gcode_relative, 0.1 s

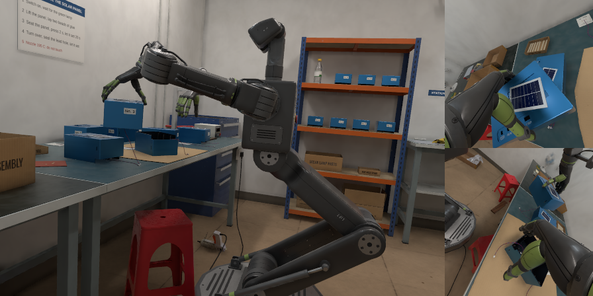R 418 -251 915, -1 1 -100, 17 99 0, 96, tips 15 -12 123, 21 106 124, 4 106 125, -13 107 122, -28 104 102. L 551 123 954, 1 0 -100, -89 -46 -1, 96, tips 15 24 116, 21 -120 115, 4 -118 118, -13 -118 116, -28 -111 98. Base. Camera -91 1260 965, 22 -97 -12, -97 -23 7

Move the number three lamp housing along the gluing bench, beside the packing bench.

T1 G91 G1 X0.3 Y1.1 Z0.1
T2 G91 G1 X0.4 Y1.1 Z-0.4
